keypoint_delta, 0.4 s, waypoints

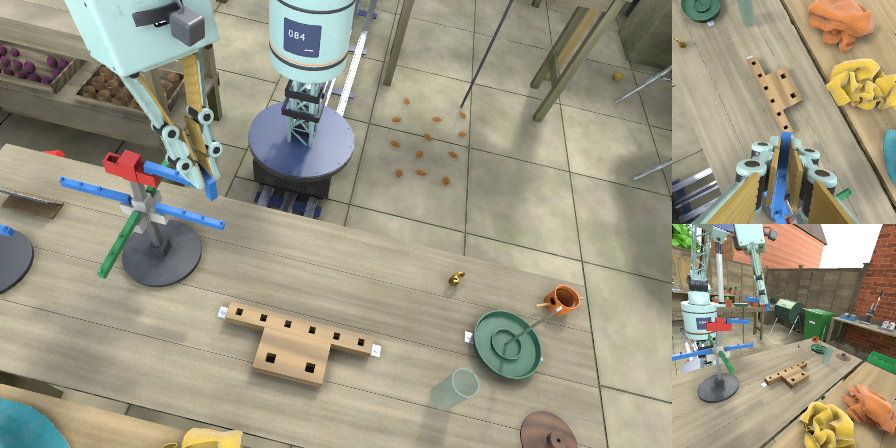R -133 463 384, 17 97 -19, -72 -1 -69, 11. Base. Camera 1679, 10 83 55, 99 -12 0

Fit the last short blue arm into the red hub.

R374495546491502527522502532 B500500500
